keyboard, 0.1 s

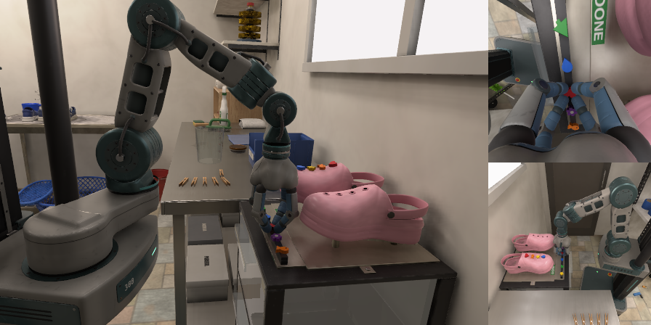R 75 333 665, 0 100 -1, 74 -1 -67, 16, tips 0 -16 158, 17 0 157, 0 18 158, -16 0 157. Base. Camera 366, 1 27 96, 100 -3 0

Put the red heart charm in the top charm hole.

> r5 x16
